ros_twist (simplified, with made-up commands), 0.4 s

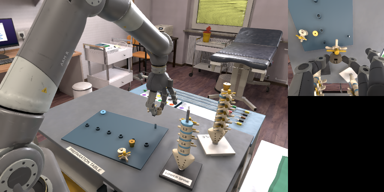R 624 204 962, 4 1 -100, 95 31 4, 34, tips 0 -31 176, 30 97 175, 0 27 178, -30 99 175. Base. Camera 111 -409 1405, 52 74 -43, 82 -57 1

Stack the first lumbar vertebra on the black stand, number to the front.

twist: {linear: {x: -0.023, y: -0.119, z: 0.157}, angular: {x: 0.00, y: 0.00, z: -1.22}}
gripper: {position: 0.020}
thumb: {thumb_x: 0.000, thumb_y: 0.000, thumb_z: 0.000}
index: {index_x: 0.000, index_y: -0.008, index_z: 0.002}
middle: {middle_x: 0.000, middle_y: 0.000, middle_z: 0.000}
ring: {ring_x: 0.000, ring_y: -0.010, ring_z: 0.005}
cmd_vel: {linear: {x: 0.000, y: 0.000}, angular: {z: 0.000}}
